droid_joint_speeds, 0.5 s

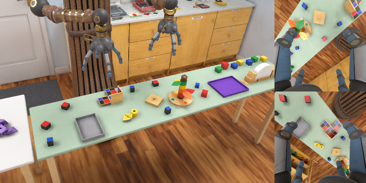R joints 37 40 -76 90 39 -99 -48, 670 -129 335, -1 0 -100, 0 100 0, 195, tips 0 -110 179, 109 0 179, 0 109 179, -109 0 179. L joints 65 26 -73 104 27 -109 106, 603 321 347, 0 0 -100, 0 -100 0, 195, tips 0 110 179, 110 0 179, 0 -110 179, -110 0 179. Torso joints 751. Base. Camera 1845 -484 1080, -71 35 -61, 42 91 4

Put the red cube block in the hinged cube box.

[0.01, -0.01, -0.01, 0.02, -0.01, -0.01, 0.01, 0.00, 0.000, 0.000, 0.000, 0.000, 0.000, 0.000, 0.000, 0.000, 0.000, 0.000, 0.000, 0.000, 0.02, -0.01, -0.01, 0.02, -0.01, -0.01, 0.00, 0.00, 0.000, 0.000, 0.000, 0.000, 0.000, 0.000, 0.000, 0.000, 0.000, 0.000, 0.000, 0.000, 0.000, 0.067, 0.026, 0.002]
